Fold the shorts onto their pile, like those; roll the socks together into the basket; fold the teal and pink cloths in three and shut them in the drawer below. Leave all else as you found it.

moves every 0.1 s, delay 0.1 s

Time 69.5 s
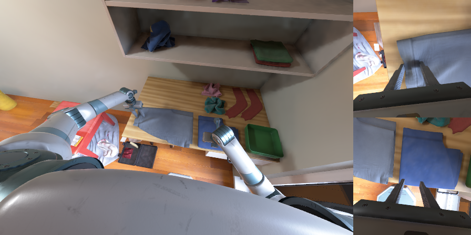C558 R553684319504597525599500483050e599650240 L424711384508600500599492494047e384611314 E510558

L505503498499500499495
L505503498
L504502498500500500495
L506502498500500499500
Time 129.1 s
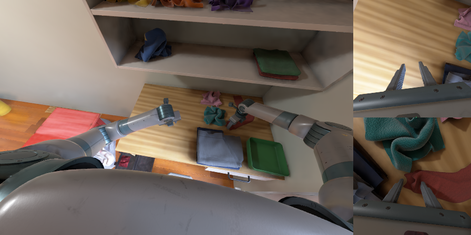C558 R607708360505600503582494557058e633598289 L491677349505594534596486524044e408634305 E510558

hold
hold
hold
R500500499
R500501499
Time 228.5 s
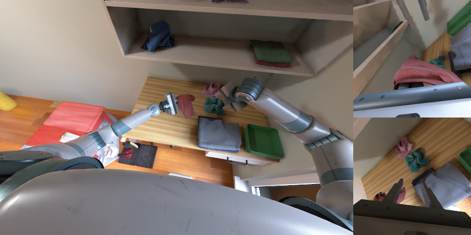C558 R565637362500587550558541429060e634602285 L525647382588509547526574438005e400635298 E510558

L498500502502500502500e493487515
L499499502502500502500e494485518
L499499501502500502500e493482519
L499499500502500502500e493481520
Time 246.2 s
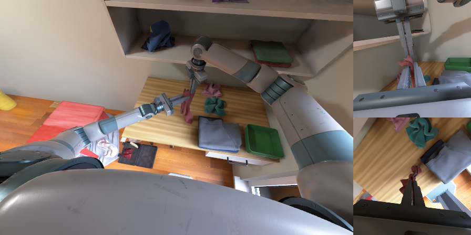C558 R523633378497600506547507412004e594578325 L518638375588504547546509412012e387626298 E510558

hold
L501499498500500500488
hold
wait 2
L501499498
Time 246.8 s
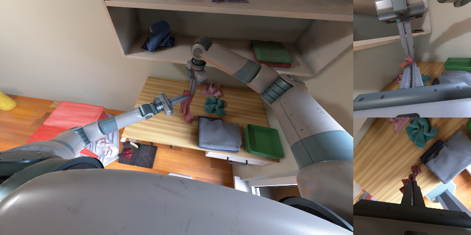C558 R524633378497600506548507412004e594578325 L518638375588504547547509412004e387626298 E510558

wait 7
R501498499500500501521
R501496499
R501495499500501501500
R501493499500501500515
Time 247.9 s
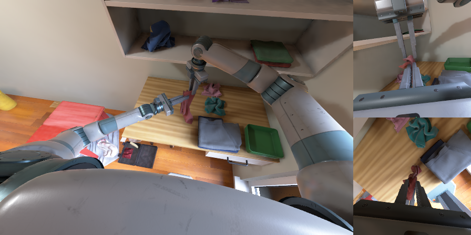C558 R524633378496600506548507412025e595578325 L518638375588504547546509412004e387626298 E510558

R501489499
R502484500
R503478500e502485503
R505475500
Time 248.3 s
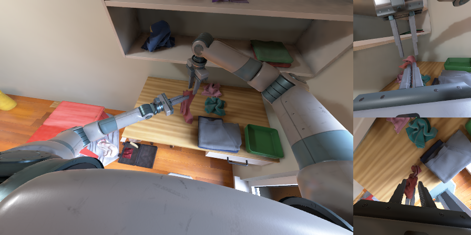C558 R524630379496600506547507412040e595576325 L518638375588504547546509412004e387626298 E510558

R507475500
R509481499501500500540
R512489499502499501540
R515496498504498502540
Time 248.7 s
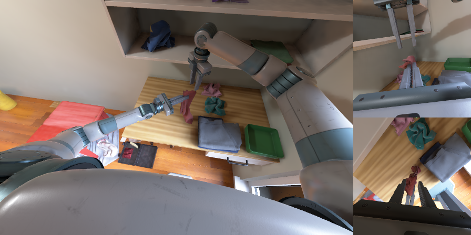C558 R526622379496600506547507412042e596571326 L518638375588504547546509412004e387626298 E510558

R522502496505498503512
R529505493506498503500
R535508491506498503500
R539509491507497503500
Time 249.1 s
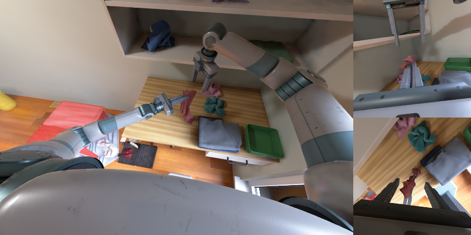C558 R534622378493599513549514414085e608573320 L518638375588504547546509412004e387626298 E510558

R541510490506497503500
R542510490506498503500
R540510490506498503500e540507469
R538509491506498502500
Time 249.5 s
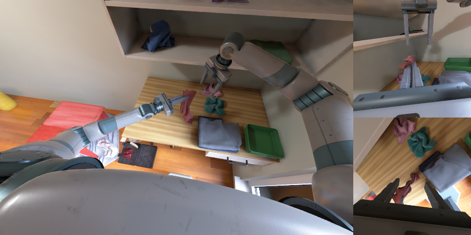C558 R546625376489598519550522416085e619577313 L518638375588504547546509412004e386626298 E510558

R534508492506498502500
R528506494506498502500
R517503496504498502500
R507501497
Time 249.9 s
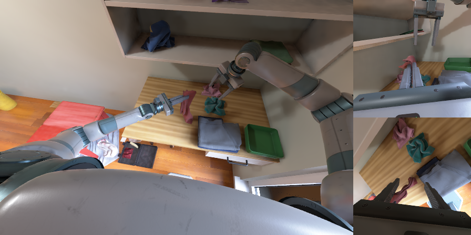C558 R558629374486596526552529420085e632579302 L517638375588504547546509412004e386626298 E510558

hold
hold
hold
hold
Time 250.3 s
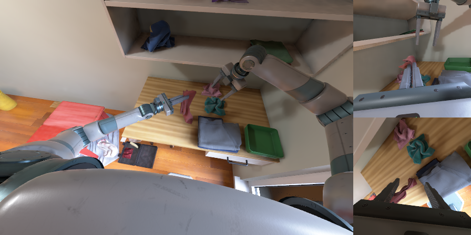C558 R560629373485595527552531421085e634579300 L518638375588504547546509412004e386626298 E510558

hold
hold
R499499499
hold
hold
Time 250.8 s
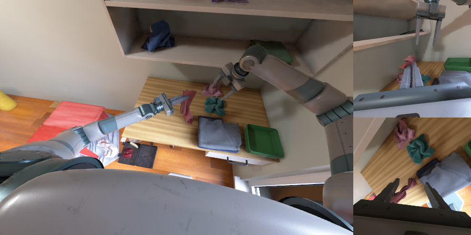C558 R560629373485595527552531421085e634579300 L517638375588504547546509412004e386626298 E510558

hold
R500499499
L500499498495499497500
L500499498482499490500
L500499498470498484500
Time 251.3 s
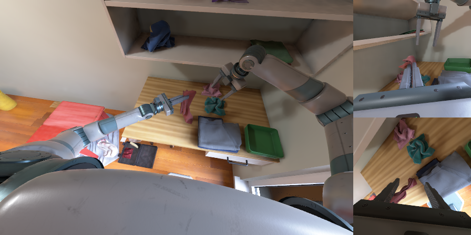C558 R560629373485595527552531421085e634579300 L517638375588504547547506412004e386626298 E510558

L500498499462498480500
L500498499460498479500
L500498499459498478500
L500499499459498478500
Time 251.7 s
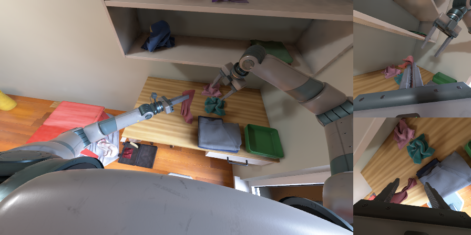C558 R560629373485595527552531421085e634579300 L517638375588504547544457421004e387627297 E510558

L500500499459498479500
L500500499459498479500
L500499498459498479500
L500499498460498479500
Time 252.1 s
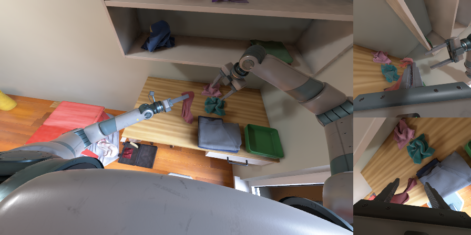C558 R560629373485595527552531421085e634579300 L517638375588505547526412460004e387628296 E510558

L500498498460498479500e500496505
L500499499460498479500e500496506
L500498499459498478500e501498503
L500499499458498478500e504505497
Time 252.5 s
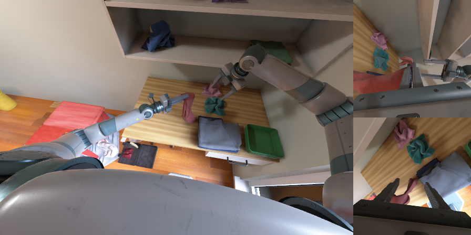C558 R560629373485595527552531421085e634579300 L517638375588505547505400501004e387628296 E510558

L501498498459498478500e507510492
L501498498460498479500
L501498498460498479500
L500498498460498478500
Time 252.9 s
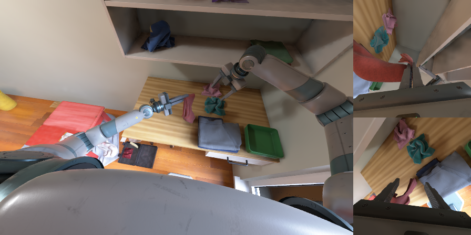C558 R560629373485595527552531421085e634579300 L518638375588505547479415548004e389631293 E510558

L500499498459498478500e511512489
L500499498464498481500
L500498499477499488500
hold
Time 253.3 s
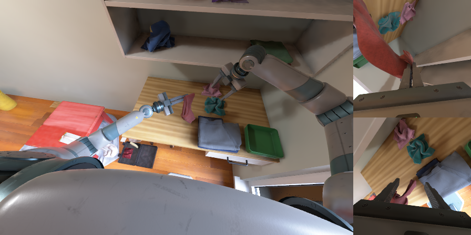C558 R560629373485595527552531421085e634579300 L517638375588505546461452579004e392635289 E510558

hold
hold
hold
hold
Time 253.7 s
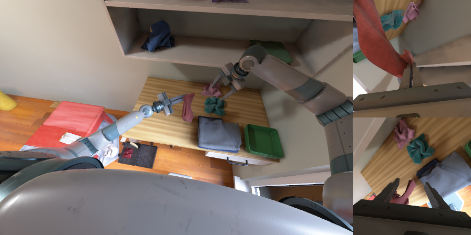C558 R560629373485595527552531421085e634579300 L517638375589505546460457581004e393636289 E510558

hold
hold
hold
hold
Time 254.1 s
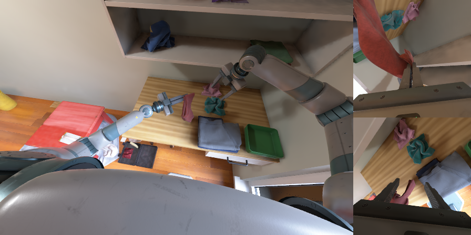C558 R560629373485595527552531421085e634579300 L517638375589505546460457581004e393636289 E510558

hold
hold
hold
L500498498487499493500
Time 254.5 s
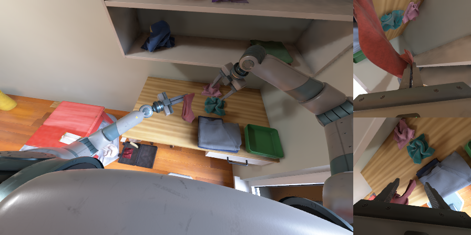C558 R560629373485595527552531421085e634579300 L517638375589505546460457581004e393636289 E510558

L500498498474498487500
L500499498464498482500
L500499499461498480500
L499499499461498480500
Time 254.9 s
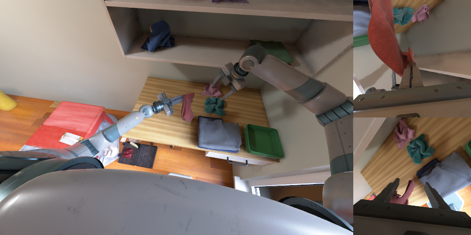C558 R560629373485595527552531421085e634579300 L517638375589505546454495589004e394638287 E510558

L500499499461498480500
L500499499462498480500
L500499499462498480500
L500498499462498480500e511508493
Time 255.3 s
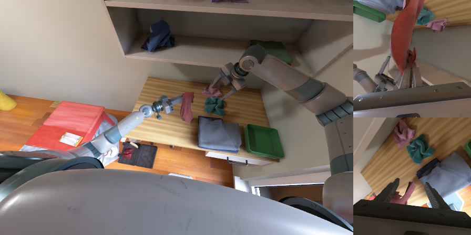C558 R560629373485595527552531421085e634579300 L517638375589505546456540580004e396640285 E510558

L500498499461498480500
L500499499461498481500
L499499499461498481500
L500499499462498480500
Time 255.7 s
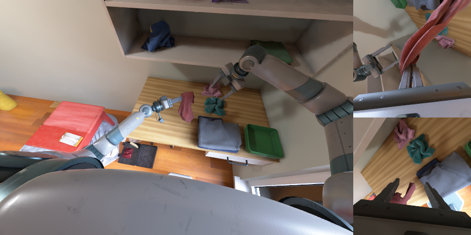C558 R560629373485595527552531421085e633579300 L517638375589505546469581551004e399642282 E510558

L500499499462497480500e512508493
L500499499461497480500
L500498498461498480500
L500498498461498480500
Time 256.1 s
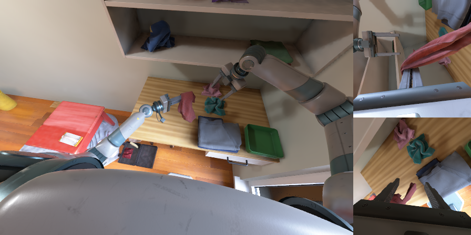C558 R560629373485595527552531421085e634579300 L517638375589505546491599508004e403644279 E510558

L499499499462498480500
L500499499462498481500
L500499499461498480500
L500499499461498480500
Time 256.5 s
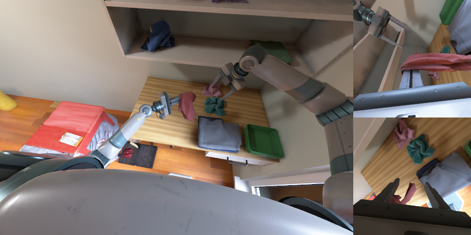C558 R560629373485595527552531421085e633579300 L517638375589505546515592463004e406646277 E510558

L500499499463498481500
L500499499475499487500
L499499499487499494500
L499499499496500498500
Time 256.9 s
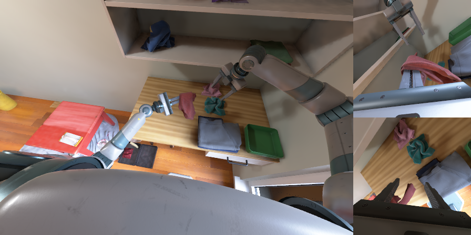C558 R560629373485595527552531421085e633579300 L517638375589504546532566432004e409648275 E510558

hold
hold
hold
hold
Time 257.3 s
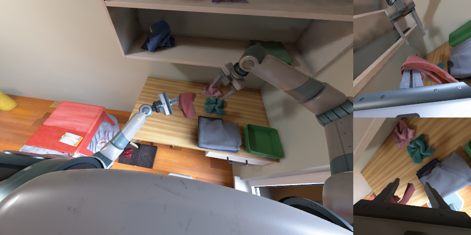C558 R560629373485595527552531421085e633579300 L517638375589505546532565431004e409648275 E510558

hold
hold
L500499499489499494500
L500499499479499489500
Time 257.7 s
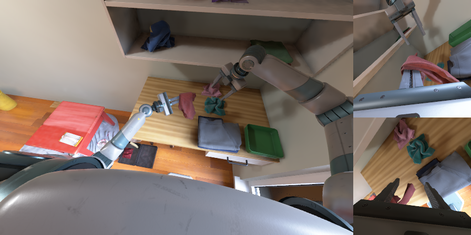C558 R560629373485595527552531421085e633579300 L517638375589505546533563429004e409648275 E510558

L500499499480499490500
hold
hold
L499499498499500499500
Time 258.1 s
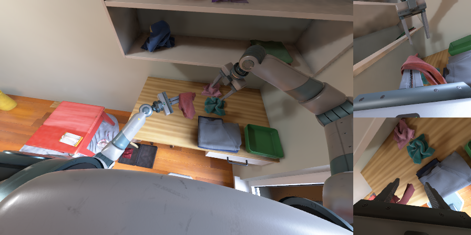C558 R560629373485595527552531421085e633579300 L517638375589505546539546420004e410649275 E510558

hold
hold
L500499499
hold
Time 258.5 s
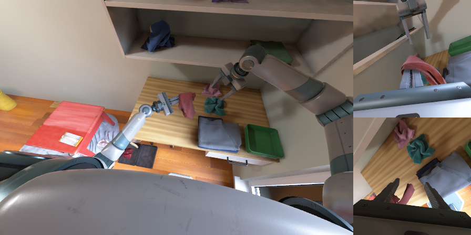C558 R560629373485595527552531421085e633579300 L517638375589504546539546420004e410649274 E510558

hold
hold
hold
hold
hold
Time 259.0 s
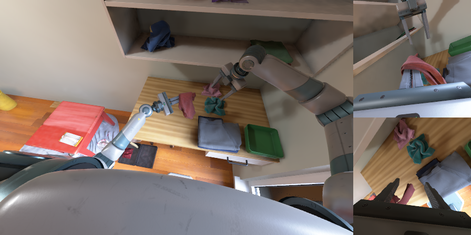C558 R560629373485595527552531421085e633579300 L517638375589504546539546420004e410649274 E510558

hold
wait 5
Le498498504
Le486492511
Le474485520
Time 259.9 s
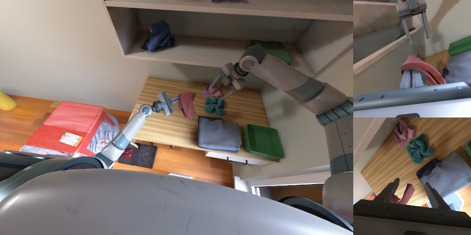C558 R560629373485595527552531421085e633579300 L517638375589504546539546420004e410649275 E510558

Le467479526
Le467475529
Le469474530
Le472473530
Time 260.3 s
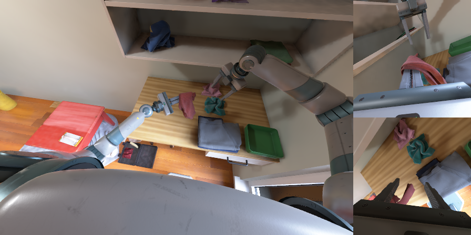C558 R560629373485595527552531421085e634579300 L518638375589504546539546420004e398640284 E510558

Le475472530
Le478471530
Le481472529
hold
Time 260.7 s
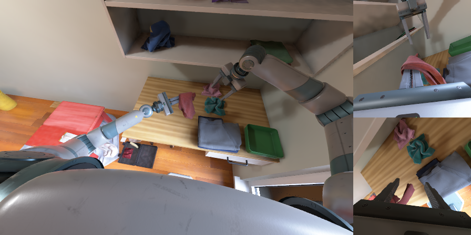C558 R560629373485595527552531421085e634579300 L517638375589504546539546420004e391633291 E510558

hold
hold
hold
hold
hold
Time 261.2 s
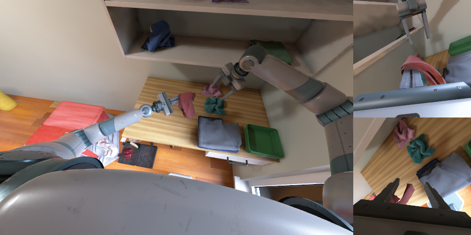C558 R560629373485595527552531421085e634579300 L517638375589504546539546420004e387628296 E510558

hold
hold
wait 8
L500498498486499493500
L500498498473498487500
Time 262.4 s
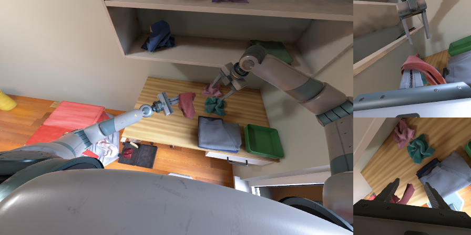C558 R560629373485595527552531421085e634579300 L517638375589504546539546420004e387628296 E510558

L500498499462498481500
L500499499460498480500
L500499498460498480500
L500498498460498480500
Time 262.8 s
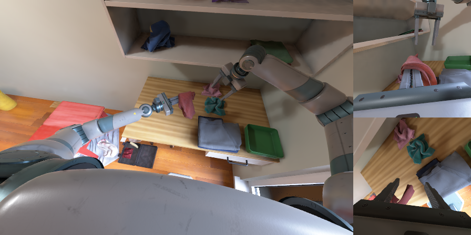C558 R560629373485595527552531421085e634579300 L517638375589505546546506411004e385624300 E510558

L500498498460498480500
L500499499460498479500
L500499499460498479500
L500499499460498479500
